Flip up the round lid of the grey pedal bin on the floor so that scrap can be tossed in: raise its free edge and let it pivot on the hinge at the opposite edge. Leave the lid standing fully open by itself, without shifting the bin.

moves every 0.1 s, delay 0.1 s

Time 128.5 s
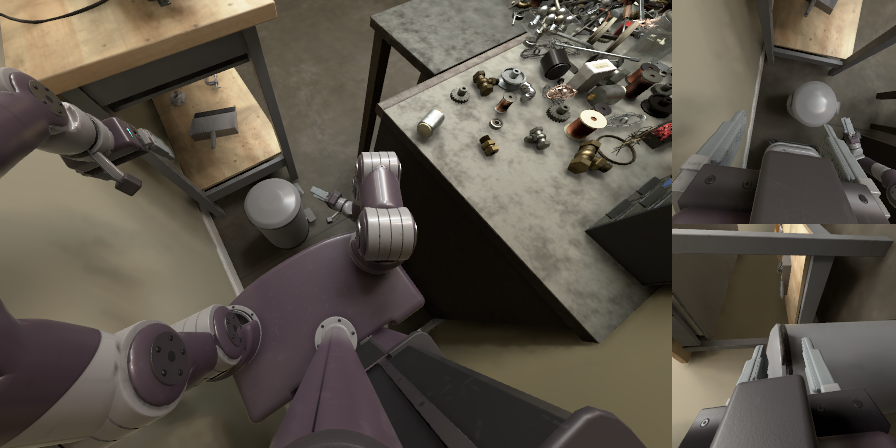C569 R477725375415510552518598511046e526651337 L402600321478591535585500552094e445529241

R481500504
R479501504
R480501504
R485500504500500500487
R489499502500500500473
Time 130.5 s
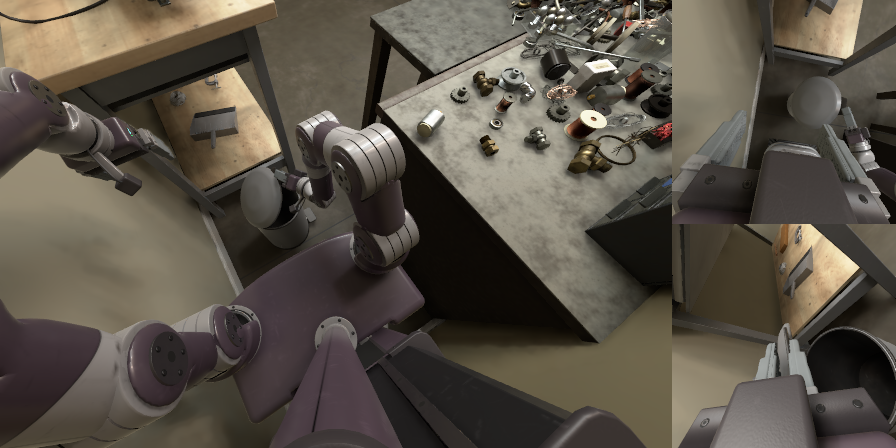C569 R446676367425532558558573535016e492587326 L403600321478591535585500552094e445529241

R464470479508500488500
R463474478508500488500
R461477477508499488500
R459481476507499488500
R460485476507500489500
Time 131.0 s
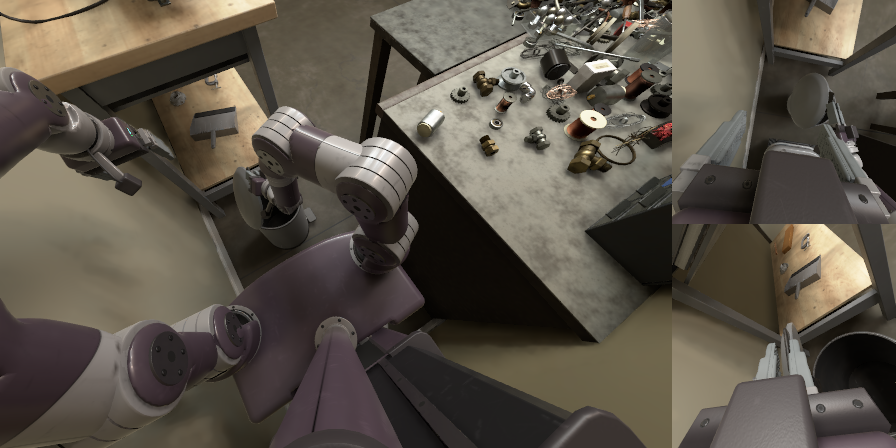C569 R426662355433540563573552545016e481573308 L403600321478591535585500552094e445529242

R463489476507500490500 L501499500
R468493479506500491500
R473496483504500492500
R478498486503499494500
R484499490503499496500
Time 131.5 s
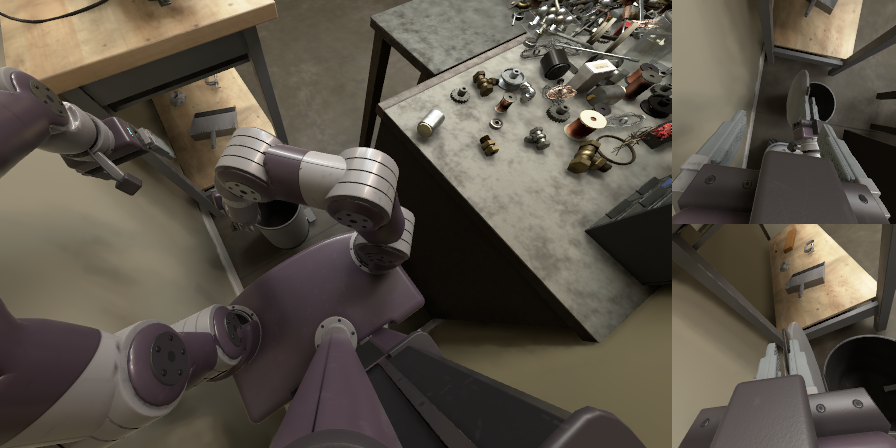C569 R407658344441544567581533549016e472572297 L403600321478591535585500552094e445529242

R489499493502500497500
R493499495501500498500
R497500497501500498500
R499499498
R500499499
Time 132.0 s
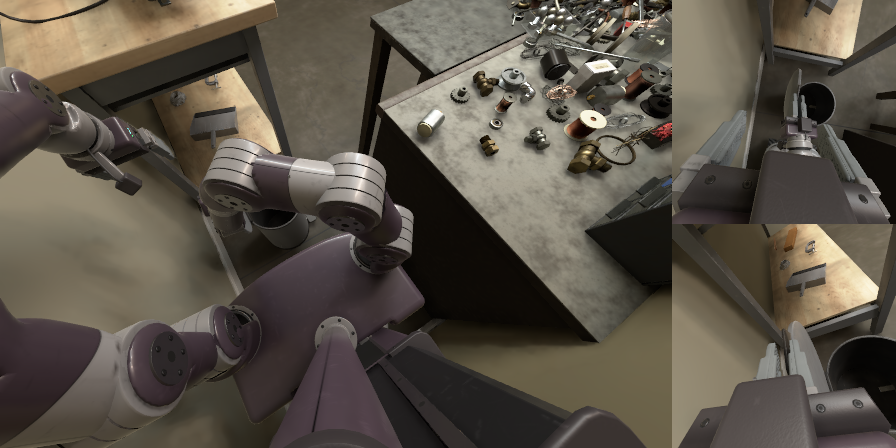C569 R403659341443545569582527550016e470573295 L403600321478591535585500552094e445529242

hold
hold
hold
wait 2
R502499500
hold
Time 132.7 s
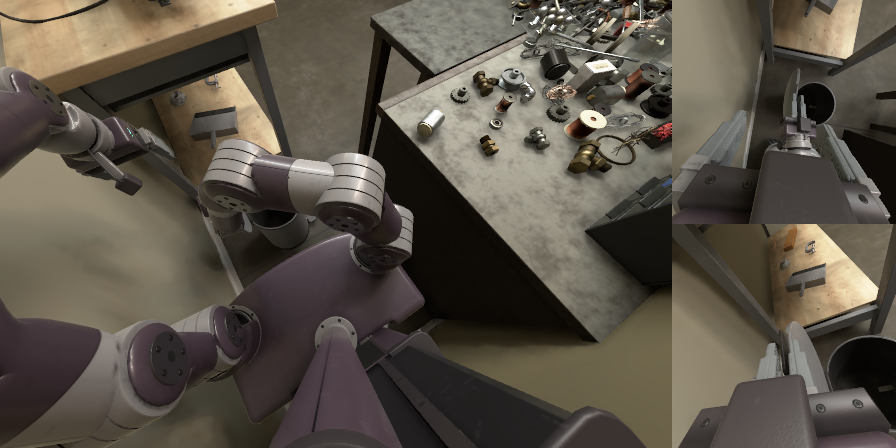C569 R403659341443545569582527550016e470573295 L403600321478591535585500552094e445529242

hold
hold
R501495498500500501534
R502490496500500500540
R505482493500500500540
R507474491500500500538
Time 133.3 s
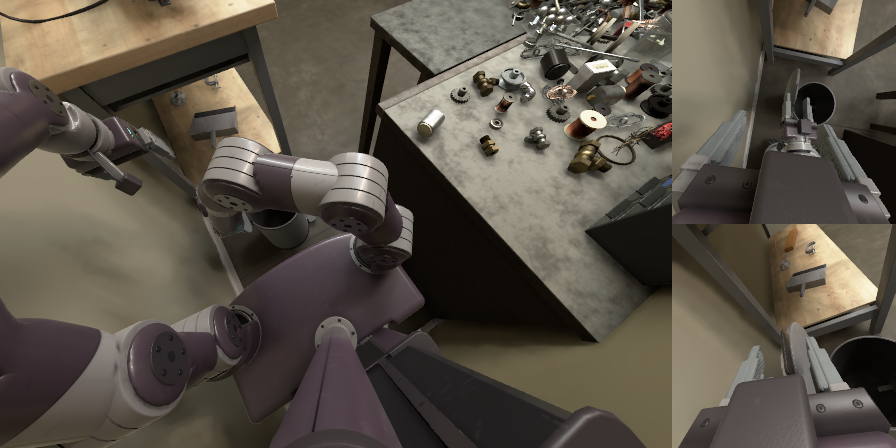C569 R403656339443545569582527550067e471571294 L403600321478591535585500552094e445529242

R509466488
R509461486
R509462486
R508468488
R505481493
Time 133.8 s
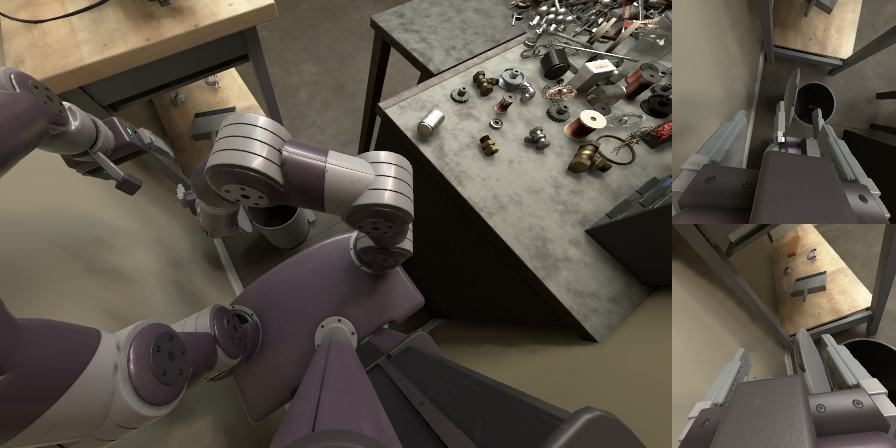C569 R408636332443545568582527550094e482555288 L403600321478591535585500552094e445529242

R502494498
hold
hold
hold
hold
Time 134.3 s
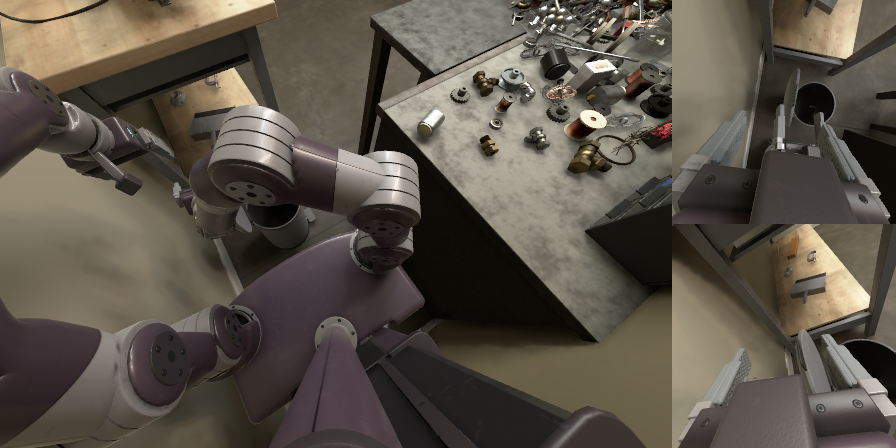C569 R409635331443545569582527550094e483554288 L403600321478591535585500552094e445529242

hold
hold
hold
hold
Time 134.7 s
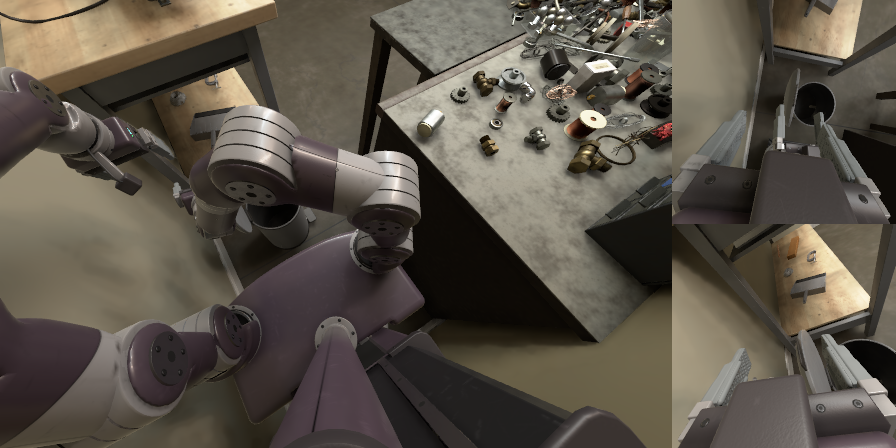C569 R409635331443545569582527550094e483554288 L403600321478591535585500552094e445529242

hold
hold
hold
hold
hold
hold
R501499500
done
